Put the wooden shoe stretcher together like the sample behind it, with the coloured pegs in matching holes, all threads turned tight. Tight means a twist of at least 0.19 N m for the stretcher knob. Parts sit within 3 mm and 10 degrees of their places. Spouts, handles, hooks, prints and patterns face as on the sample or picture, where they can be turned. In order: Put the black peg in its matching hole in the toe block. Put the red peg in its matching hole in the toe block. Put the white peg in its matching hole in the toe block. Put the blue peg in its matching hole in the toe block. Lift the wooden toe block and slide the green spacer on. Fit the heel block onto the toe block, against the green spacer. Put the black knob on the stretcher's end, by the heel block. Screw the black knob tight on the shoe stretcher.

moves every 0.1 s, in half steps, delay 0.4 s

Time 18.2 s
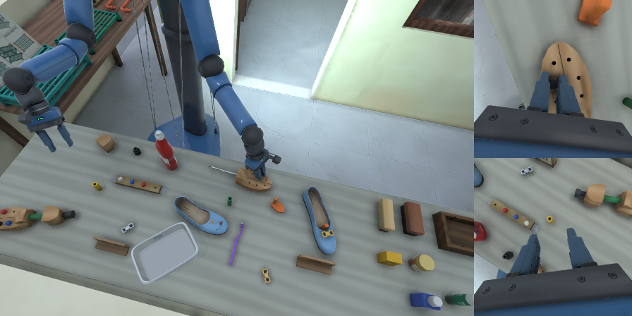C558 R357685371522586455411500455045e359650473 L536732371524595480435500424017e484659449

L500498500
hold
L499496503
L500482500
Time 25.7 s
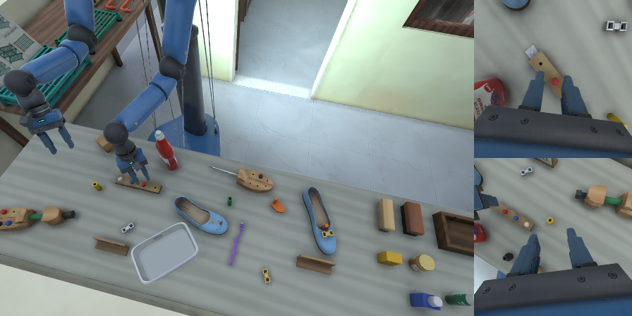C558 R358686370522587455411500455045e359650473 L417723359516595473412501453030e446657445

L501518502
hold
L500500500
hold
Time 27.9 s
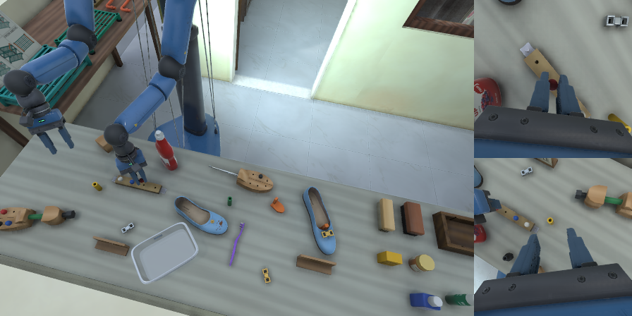C558 R358686370522587455411500455045e359650473 L417723359514595473412500453017e447658445

L602502498503494501500
L602506501500494500500
L600508499497494499500
L601508497497494499500
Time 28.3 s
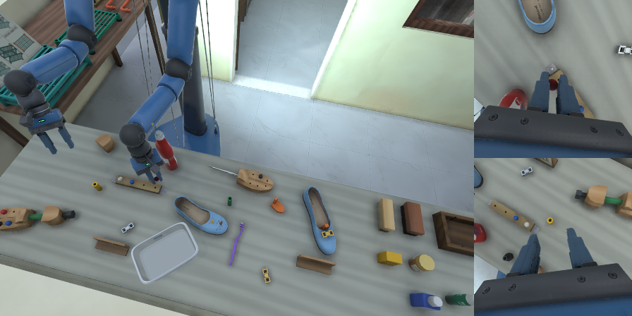C558 R358686370522587455411500455045e359650473 L437715356514597481414502449017e454658443

L602510494497494499500
L601510492496494498500
L601508492495494496500
L602504494495494496500
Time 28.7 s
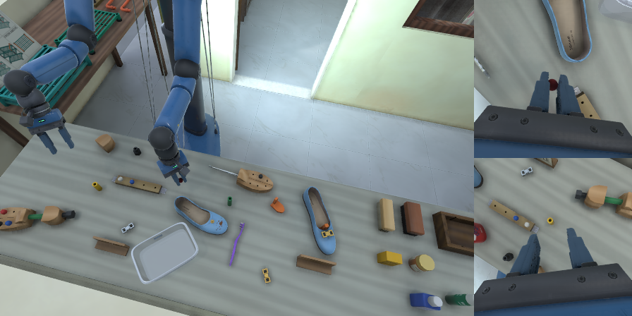C558 R358686370522587455411500455045e359650473 L459716356514597482417502445017e461660445

L602502494496494498500
L601502497496494498500
L602502501496494498500
L603500507496494498500
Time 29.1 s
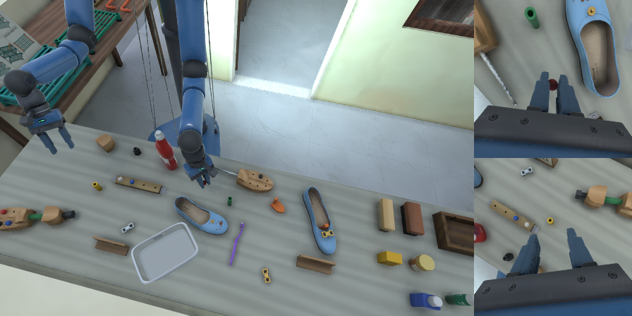C558 R358686370522587455411500455045e359650473 L482719354516597481419501441017e468660446

L601500511496496498500
L596500519496496498500
L591502522495494496500
L571514520
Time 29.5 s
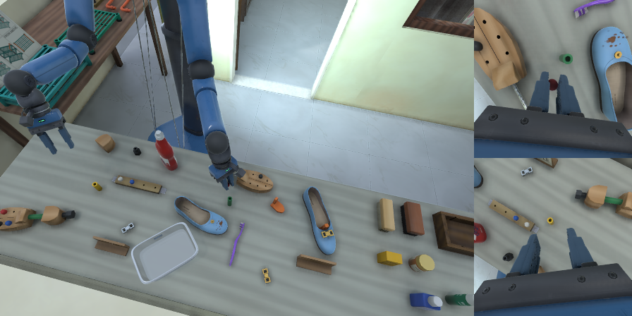C558 R358686370522587455411500455045e359650473 L505719354518596479422501437017e475659444

L549526515499498498500
L527534507
L508536502
L500522500
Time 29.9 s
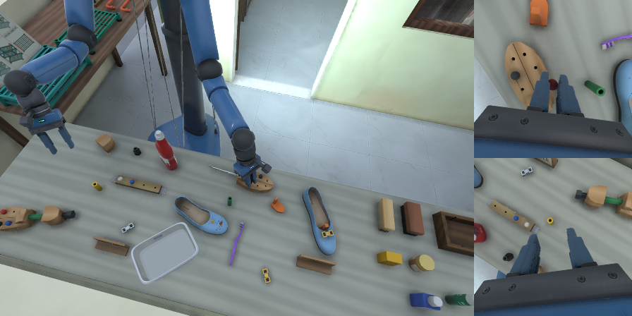C558 R358686370522587455411500455045e359650473 L526720358520595476424500435017e482658444

hold
hold
hold
hold
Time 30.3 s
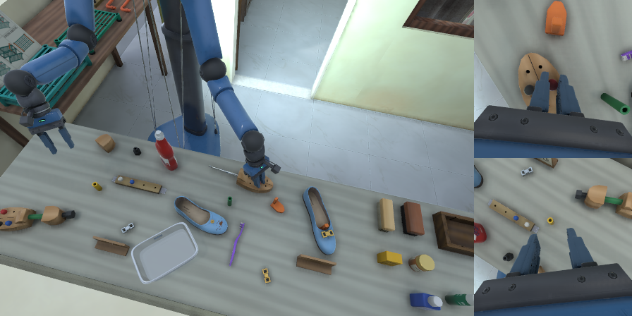C558 R358686370522587455411500455045e359650473 L534727359521595476425500434017e485657443

hold
hold
hold
L498502501
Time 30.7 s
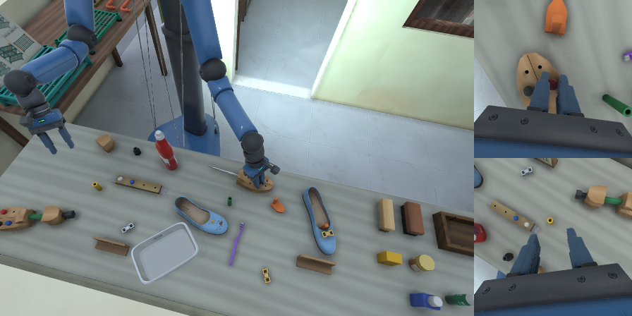C558 R358686370522587455411500455045e359650473 L533728359521595476425500434017e485657443

L498504501
L500506500
L500510500
L500512500
L500514500
L499512503
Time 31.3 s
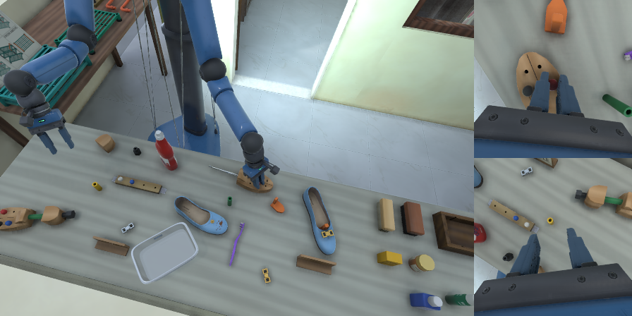C558 R358686370522587455411500455045e359650473 L533728360521595476425500434017e485657443

hold
L499508503
hold
L499510503
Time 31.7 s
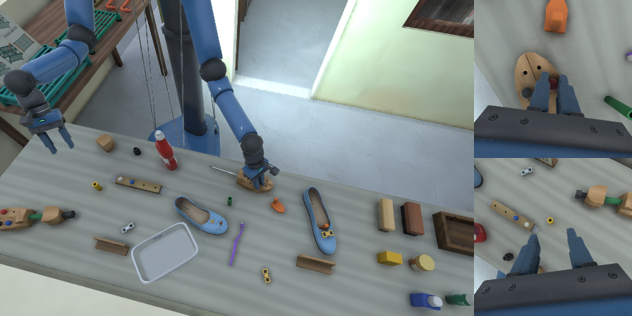C558 R358686370522587455411500455045e359650473 L533730359521595476425500434017e485656442

L499518503
L499528503504500502500
L500536504
L499540505504500502500
L499548505505500504500
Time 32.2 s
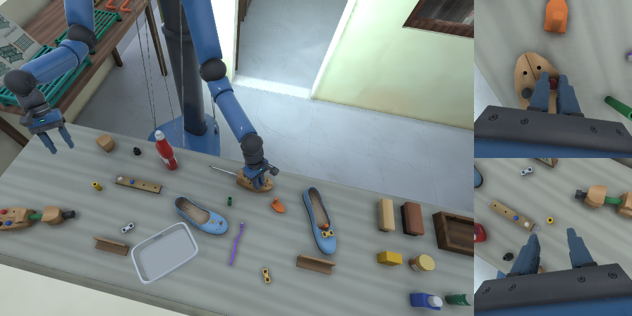C558 R358686370522587455411500455045e359650473 L533731359521595476425500434017e485656442

L499556505
L499556505
L497556507507500503500
hold
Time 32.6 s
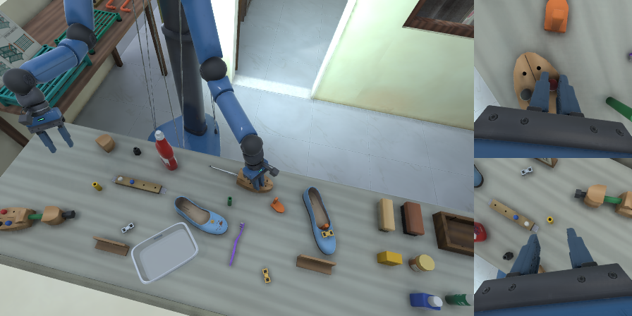C558 R358685371522586455411500455045e359650473 L533732359521595476425500434017e486655440

hold
L499528505501500502500
L499504503498500501510
L499498503500500500506
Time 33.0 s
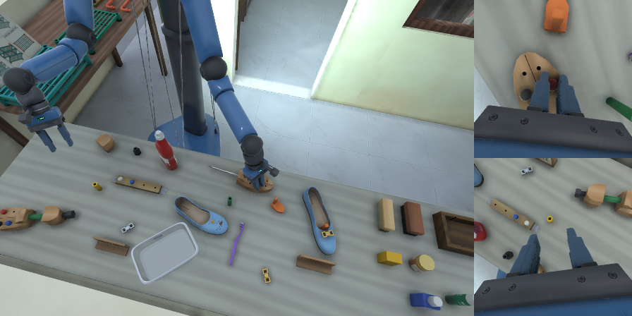C558 R357685372522586455411500455045e359650474 L533732359521595476425500434017e487654439

hold
hold
hold
hold
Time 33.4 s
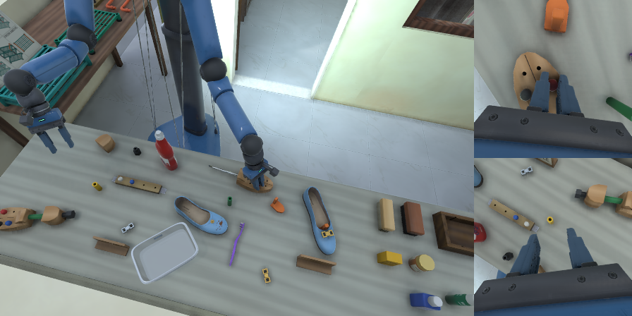C558 R358686370522587455411500455045e359650473 L533732359521595476425500434017e485656442

L500496500
L501478497
L493458497500500500508
L467448497501506502500
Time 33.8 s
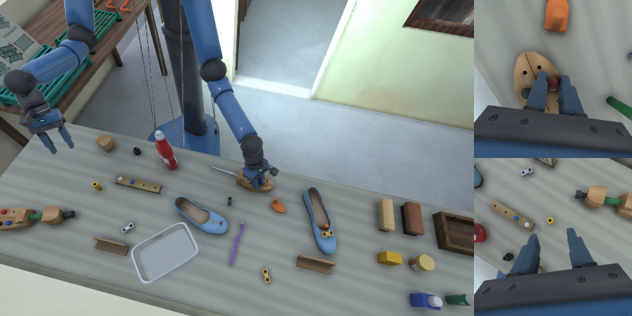C558 R358686370522587455411500455045e359650473 L533731360521595476425500434023e485657442

L437450496503514501500
L412466495503518501500
L396484491503522501500
L392492489504524502500
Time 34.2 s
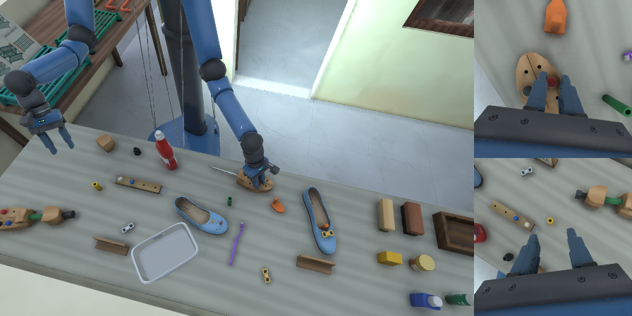C558 R359686370522587456411500455045e359650473 L533727359521595476425500434023e484657444

L394492488504522502500
L396492487504522502500
L394490488504524502500
L393488490504524502500
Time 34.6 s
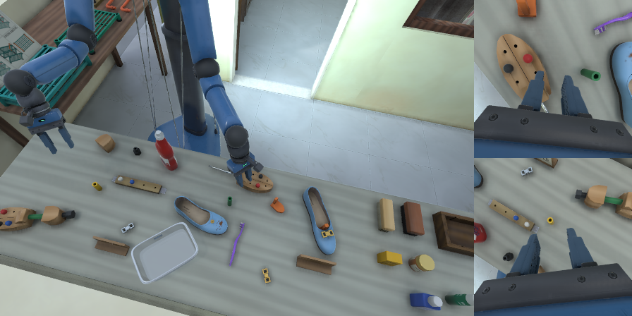C558 R358686370522587455411500455045e359650473 L515719358518595475417501444031e477660447

L392490491504524502500
L392492491504524502500
L393492493504522502500
L394494495501522502500
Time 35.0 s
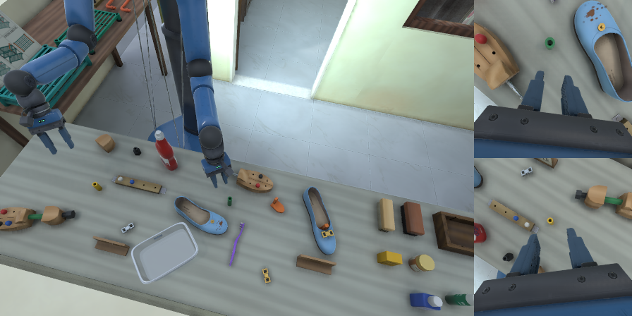C558 R358686370522587455411500455045e359650473 L491717355512596475408501460031e471661448

L393496498501524502500
L392498503501524502500
L391500506501524502500
L393504509499524503500
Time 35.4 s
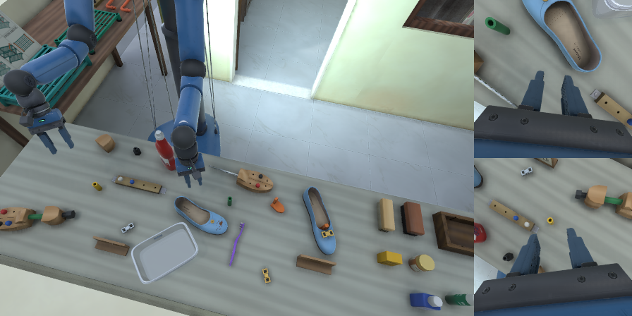C558 R358686370522587455411500455045e359650473 L467715353507597476403501477031e465661447

L394504511498524501500
L394506515497524502500
L395510520497524502500
L395512524497524502500
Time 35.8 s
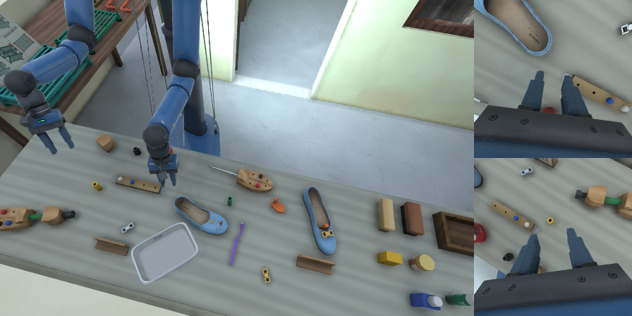C558 R358686370522587455411500455045e359650473 L443714353502597476400501495031e458660445

L396514526495524503500
L400516528495522503500
L406518530494522501500
L424526525494518501500
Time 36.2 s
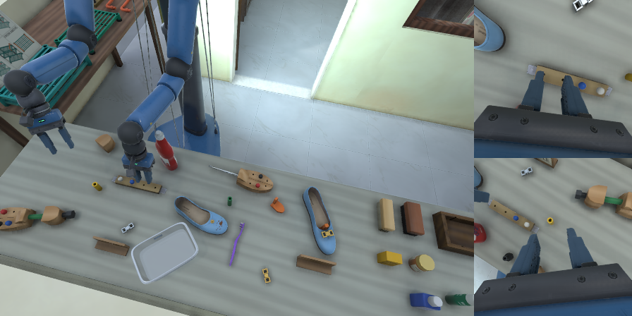C558 R358686370522587455411500455045e359650473 L419716356497597475401500514031e451659445

L448538518497512502500
L473548509499506503500
L490552504
L498550501
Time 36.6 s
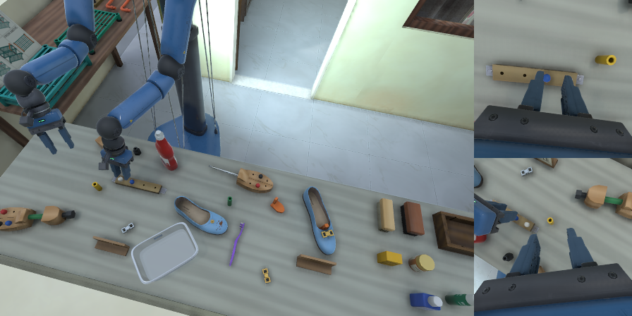C558 R358686370522587455411500455045e359650473 L396720362491596472405500531031e445658446

L500542500
L501524502
hold
hold
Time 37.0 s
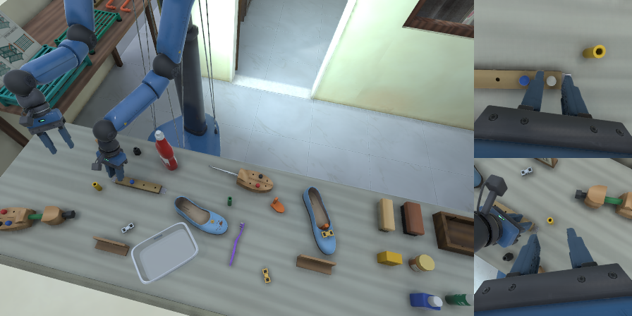C558 R358686370522587455411500455045e359650473 L389730365489595471407500536031e441656445

hold
L500500500500500500469
hold
hold
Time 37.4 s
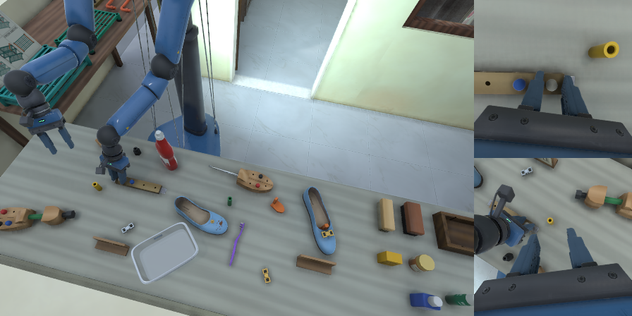C558 R358686370522587455411500455045e359650473 L389736365489595471407500536031e440655444

hold
hold
hold
L500496500
